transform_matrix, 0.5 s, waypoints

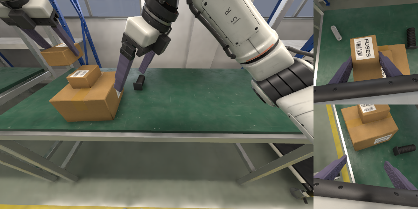R 466 86 199, 22 47 -86, 91 -42 0, 118. L 611 383 233, 46 6 -88, 11 -99 -1, 75. Camera 154 1 359, 75 1 -67, 1 -100 0
right matrix: 0.359 0.908 0.215 0.466 0.779 -0.419 0.467 0.086 0.514 0.000 -0.858 0.199; gripper: 0.118
left matrix: 0.879 0.114 0.463 0.611 0.096 -0.993 0.062 0.383 0.467 -0.010 -0.884 0.233; gripper: 0.075

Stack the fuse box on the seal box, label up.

right matrix: 0.359 0.908 0.216 0.466 0.779 -0.419 0.466 0.086 0.514 0.001 -0.858 0.199
left matrix: 0.887 0.061 0.458 0.585 0.050 -0.998 0.037 0.321 0.459 -0.010 -0.888 0.218; gripper: 0.065
